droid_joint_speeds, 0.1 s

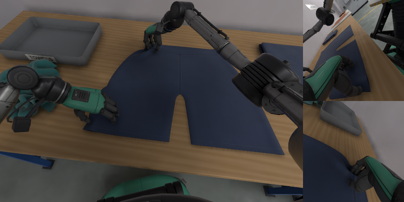R joints 69 24 -48 56 65 -60 -23, 693 -150 17, 0 0 -100, 77 64 0, 22, tips 15 30 124, 21 65 125, 4 67 125, -12 62 122, -28 64 110. L joints 28 40 -29 118 80 -86 -53, 373 90 17, -1 -6 -100, 16 98 -6, 67, tips 15 -5 124, 21 -87 125, 4 -88 125, -13 -85 122, -28 -86 110. Torso joints 211. Base. Head -12 48. Camera 145 -16 446, 52 -14 -84, -20 -98 3

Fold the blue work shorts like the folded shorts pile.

[0.00, 0.00, 0.00, -0.01, 0.00, 0.00, 0.00, 0.78, 0.000, 0.000, 0.000, 0.000, 0.000, 0.000, 0.000, 0.000, 0.000, 0.000, 0.000, 0.000, 0.000, 0.000, 0.000, 0.01, -0.02, -0.02, -0.01, -0.01, 0.00, 0.01, 0.42, -0.001, 0.011, 0.000, 0.000, 0.010, 0.000, 0.000, 0.016, 0.000, 0.000, 0.019, 0.000, -0.002, 0.014, 0.002, 0.000, 0.000, 0.000, 0.00, 0.00, 0.00]
